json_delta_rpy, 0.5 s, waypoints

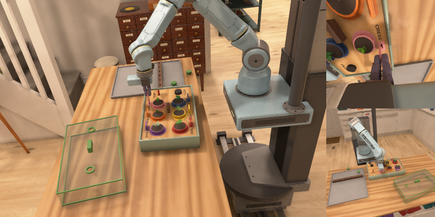R 551 109 109, 0 0 -100, 100 -3 0, 4. Base. Camera 433 1175 760, 5 -82 -57, -99 2 -11

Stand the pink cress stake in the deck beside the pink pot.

{"arm": {"position": {"x": 0.1, "y": -0.9, "z": -13.2}, "rotation": {"roll": -0.5, "pitch": -0.1, "yaw": -0.5}, "grip": 0.00}, "base": {"forward": 0.0, "left": 0.1, "turn_left": 0.0}}
